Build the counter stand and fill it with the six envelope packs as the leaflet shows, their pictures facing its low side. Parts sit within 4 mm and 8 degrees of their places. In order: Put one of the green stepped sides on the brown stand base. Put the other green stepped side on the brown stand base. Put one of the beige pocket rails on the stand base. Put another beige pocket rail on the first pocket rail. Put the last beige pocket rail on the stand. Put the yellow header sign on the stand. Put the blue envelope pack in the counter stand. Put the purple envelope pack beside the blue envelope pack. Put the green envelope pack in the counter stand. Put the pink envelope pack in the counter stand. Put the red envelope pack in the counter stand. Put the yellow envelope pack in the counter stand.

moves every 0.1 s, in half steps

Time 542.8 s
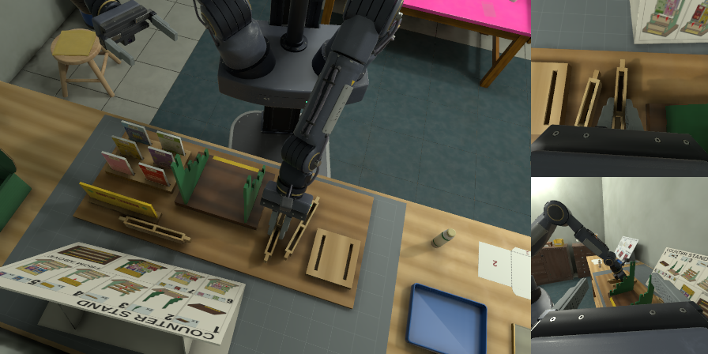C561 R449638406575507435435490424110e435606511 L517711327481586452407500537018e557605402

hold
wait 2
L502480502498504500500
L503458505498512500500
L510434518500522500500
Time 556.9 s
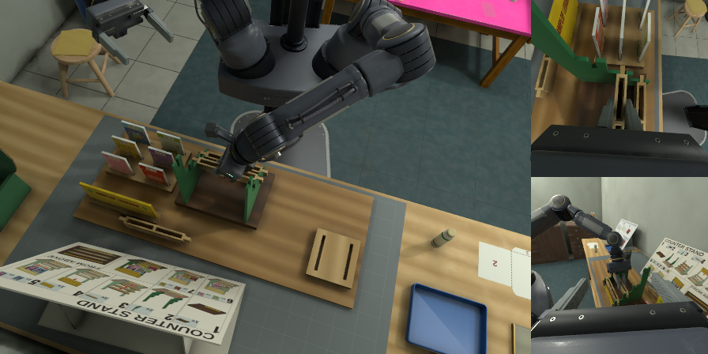C561 R447636402571528435437483424110e442598506 L480695364451586516531500595017e575620387

R496490470518500537500e543446450
R498494464520498539500e542448440
R501500457520496539500e537454433
R502506451522496536500e533456424
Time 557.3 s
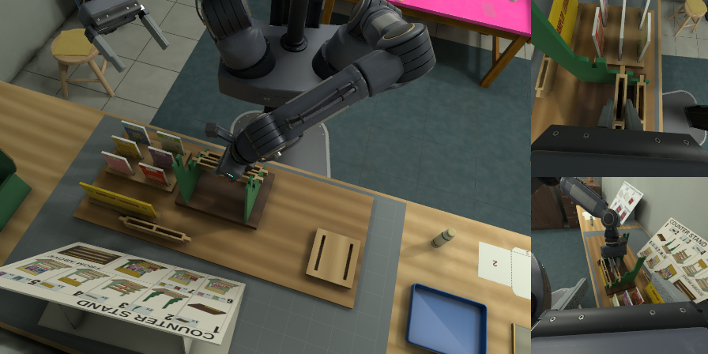C561 R446635396561553441443478421110e450587494 L480695364451586516531500595017e575620387

R504512444524496534500e527464417
R506520440523494532500e520472410
R509528435522492528500e510480404
R509536435521490522500
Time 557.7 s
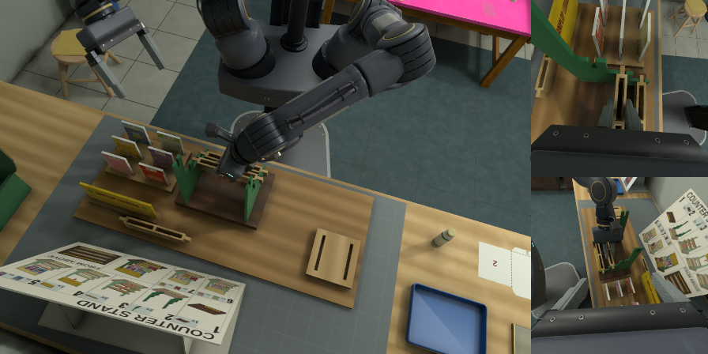C561 R446640381546578457453480414110e455580475 L480695364451586516531500595017e575619387

R508544433520490518500
R511548434517492513500e482510408
R511550438516492509500e472520416
R505550446513494503500e466528425
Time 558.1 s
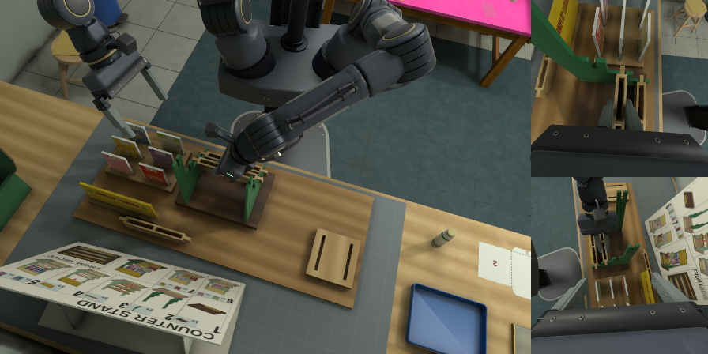C561 R448649368541586471460488409110e451582455 L480695364451586516531500595017e575619387

R508550449510496500500e463532432
R507544456506498499500e464532444
R504540462503498497500e463532453
R504534469503498495500e465534460
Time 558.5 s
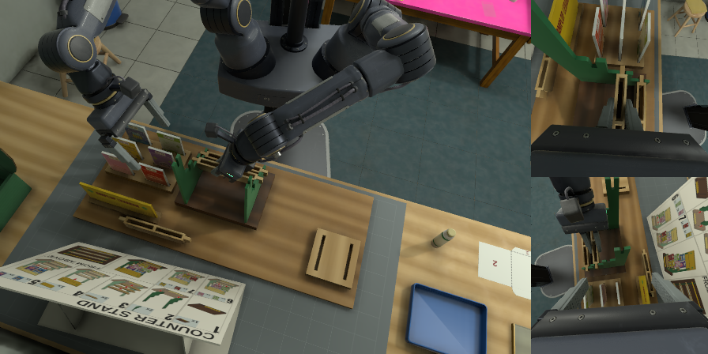C561 R449661356542588479464495407110e444589442 L480695364451586516531500595017e575619387

R500528473503500493500e469532468
R502520479e475526477
R501514487499500496500e482518483
R503508493e490512490
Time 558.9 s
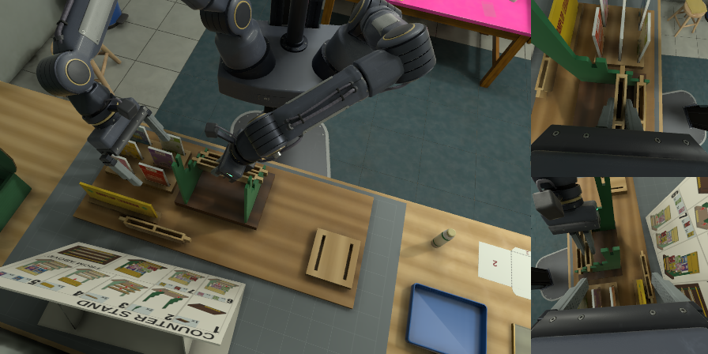C561 R449666351546587481464498407110e438594437 L480695364451586516531500595017e575619387

hold
R502498502500502500500
R500498502
R500498502500500500500
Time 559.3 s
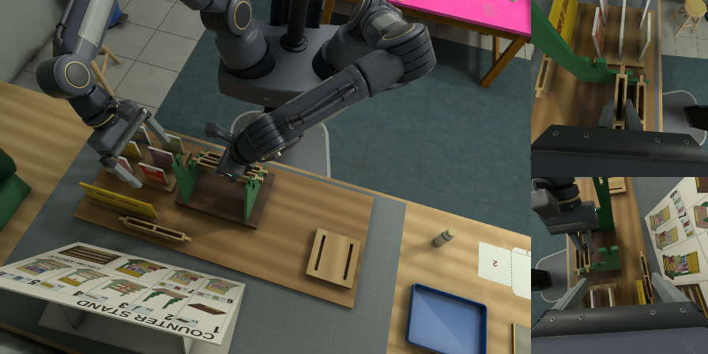C561 R449666351546587480463498407110e438595437 L480695364451586516531500595017e575619387

L500500502500500500514
hold
L502500502
L502500502
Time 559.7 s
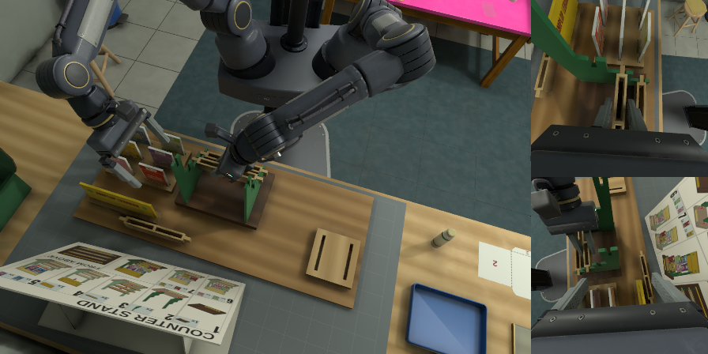C561 R449666351546587480464498407110e438595437 L480696364451586516531500595031e575620387

R502498502500500500460
R505508493503500503460 L506482501
R506524480504498507460 L516464497500498500500
R506544462507494515500 L529442492500488502500
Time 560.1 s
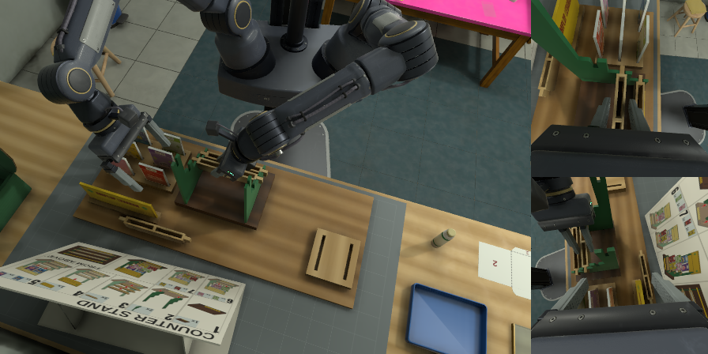C561 R449668350545588482464499407110e438596434 L480693364451586516531500595031e577618388

R501562447509494525460 L543426489500476502500
R499572439510494529460 L561426491500468502500
R497574435510494527460 L580434500500466502500
R500570441507494521472 L588446512500468502500
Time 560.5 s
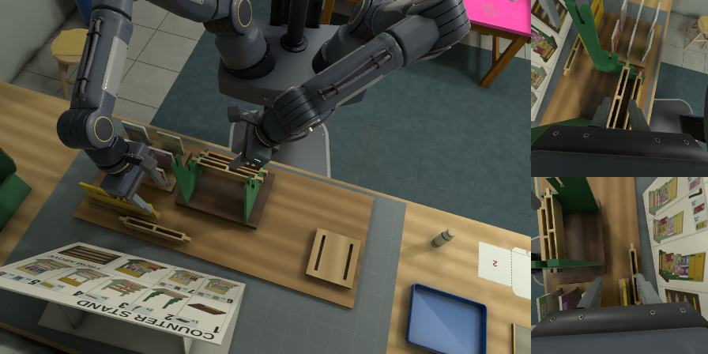C561 R448684336528595491469501405050e441606416 L493677362447585505509500600031e589605397

R502566451503496516500 L592452521500468502500
R501550467502498510500 L592458530500470502500
R502536481501500506500 L593458532500470502500
R500520492499500504500 L593458532500470502500
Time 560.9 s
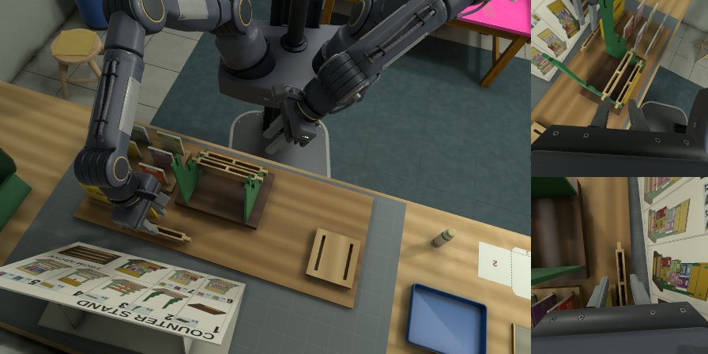C561 R449696328521598495471501404036e445615406 L513668367446584492486500599031e605592415

L593456532500470502500
L590452528500468500500
L590448522500468500500
L583450517500470502500
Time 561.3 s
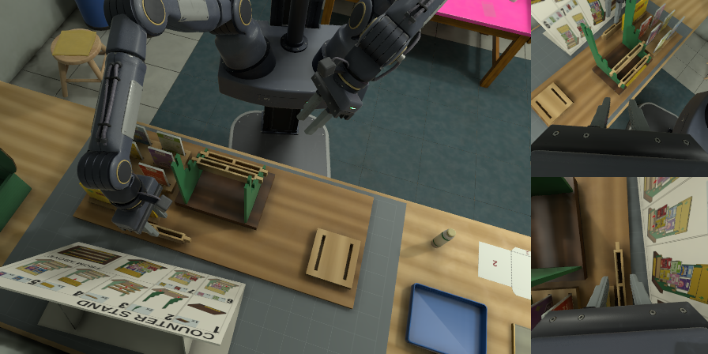C561 R449697327520598494471500404036e445615405 L530659372449583480465501594031e613583439

L572456511500476502500
L555466507500484500500
L539476508500492500500
L522486506
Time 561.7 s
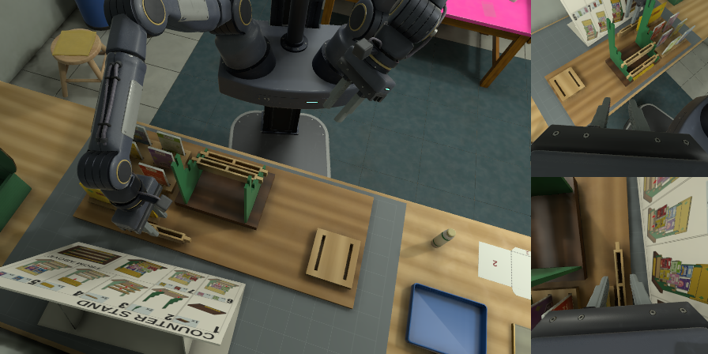C561 R449697327520598494471500404036e445615405 L545650374451583472450500587031e614581455

L509494504
hold
hold
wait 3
R503496503
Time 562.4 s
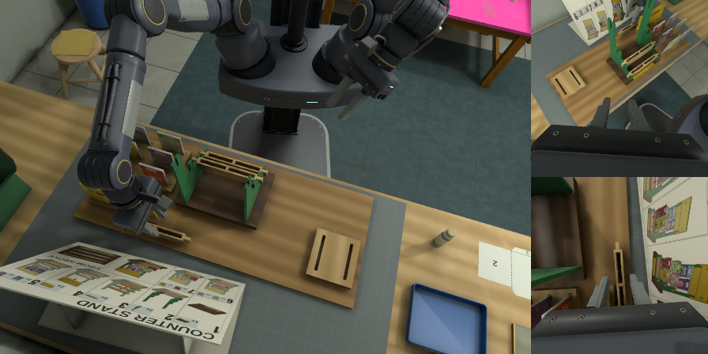C561 R449697327520598494471500404036e445615405 L546650375451583472450500587031e614580456

hold
hold
hold
R500516500
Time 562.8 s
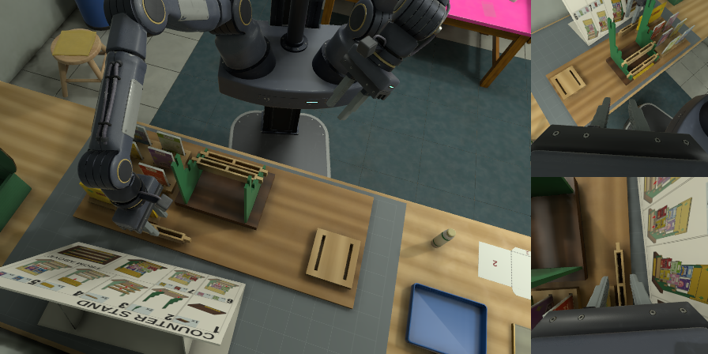C561 R449697327520598494471500404036e445615405 L546650375451583472450500587031e614580456

R502532500
R506544499
R510546498
R510536500e494520489
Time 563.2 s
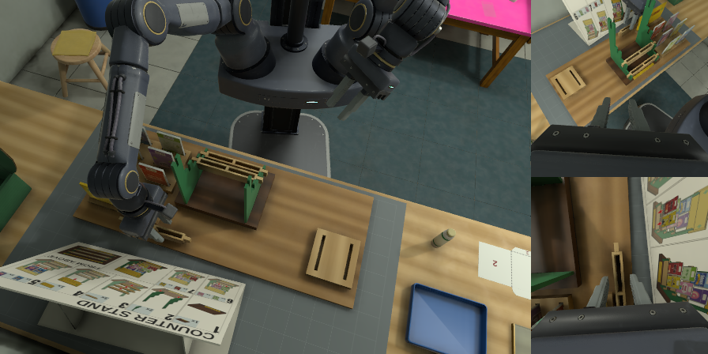C561 R450706327520598494471500404036e445619403 L546650375451583472450500587031e614580456

R506526501500500500464
R502512502
R502504502
hold
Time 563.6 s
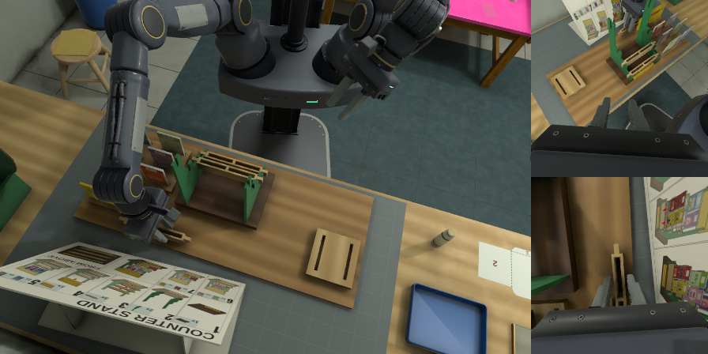C561 R451709327520598494471500404019e444621402 L546650375451583472450500587031e614580456

hold
hold
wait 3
R500474502
R500448502
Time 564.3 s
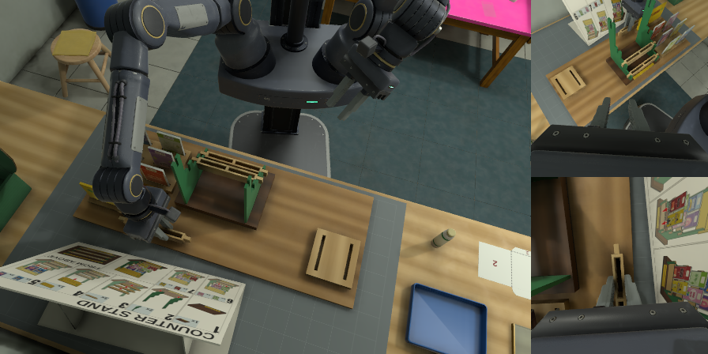C561 R451707327520598494471500404017e444620402 L546650375452583472450500587031e614580456

R500418502
R505400503
R511390506
R517388511
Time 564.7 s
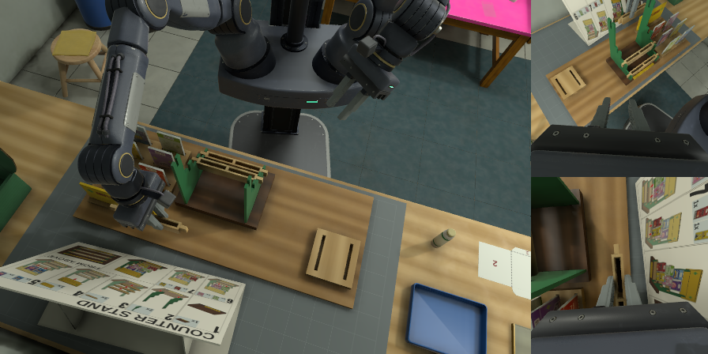C561 R451691327520598494471500404017e447612407 L546650375451583472450500587031e614580456

R522388518
R529390522500502500500
R537396531
R545404538
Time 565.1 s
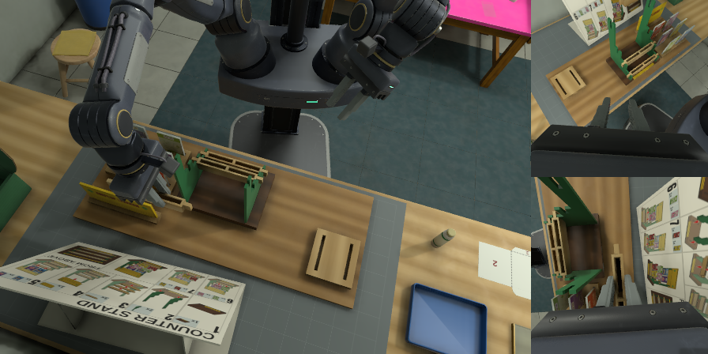C561 R458665331520598494470500405017e451602413 L546650375451583472450500587031e614580456

R553412548e513458544
R561424557e510458549
R571446563
R580468567
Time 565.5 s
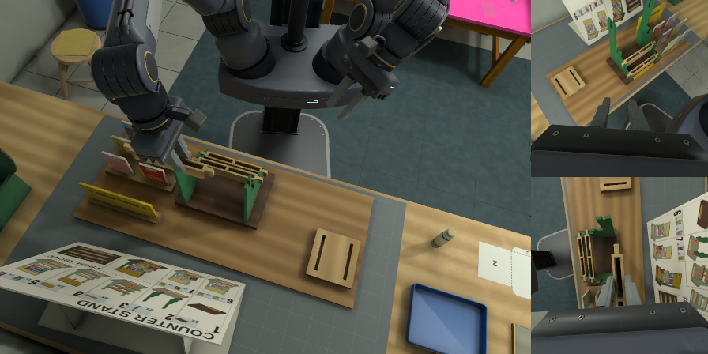C561 R471649342520598493470500405017e454592425 L546650375451583472450500587031e614580456

R577504563
R577532555500502500500
R565562535
R553582517
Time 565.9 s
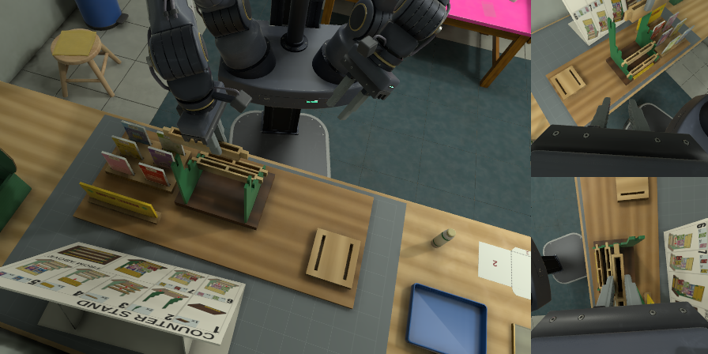C561 R486655353519598493469500405017e456587432 L546650375451583472450500587031e614580456

R532588495
R515576483
R504558481
R497536484
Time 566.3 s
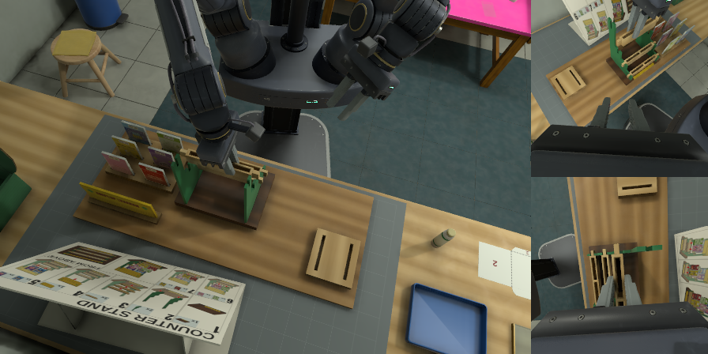C561 R491672351520598494469500405017e457590426 L546650374451583472450500587031e614580456

R496518493
hold
hold
hold
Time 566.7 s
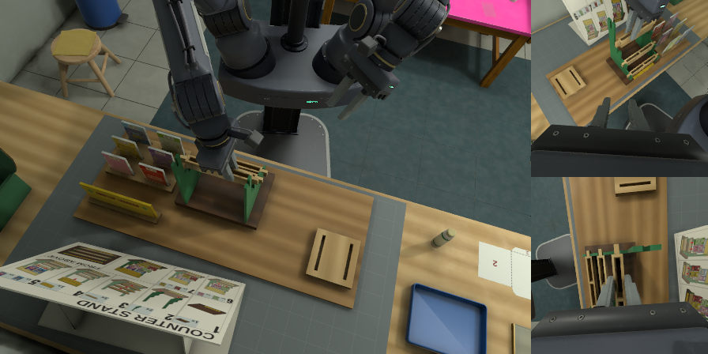C561 R490674349520598493469500405017e457591424 L546650375451583472450500587031e614580456

R500502502
R500508502
R498514502500502500500
R498518502
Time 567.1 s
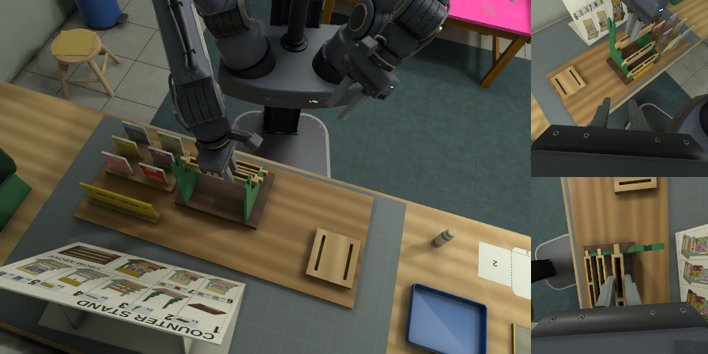C561 R490677349520598493469500405017e457591424 L546650375451583472450500587031e614580456

R500520502
R500520502
R500522502
R500522502
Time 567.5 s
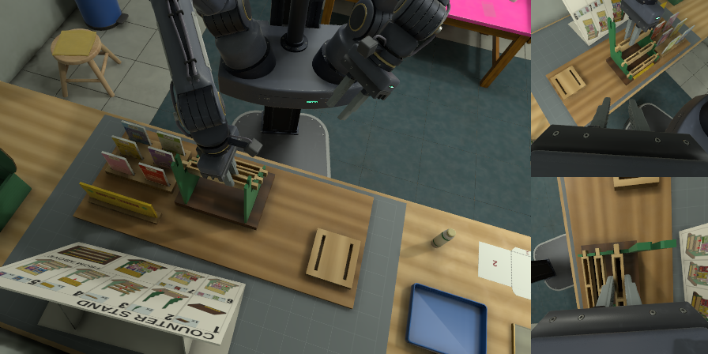C561 R490682349520598493469500405017e457592422 L546650375451583472450500587031e614580456

R500520502
R500512502
R500506502e492508493
Re493506495
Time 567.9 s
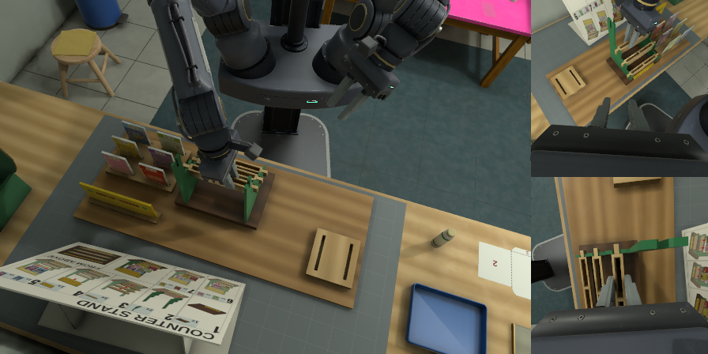C561 R491684349520598493469500405017e456593421 L546650375451583472450500587031e614580456

hold
hold
R500500502500500500514
hold
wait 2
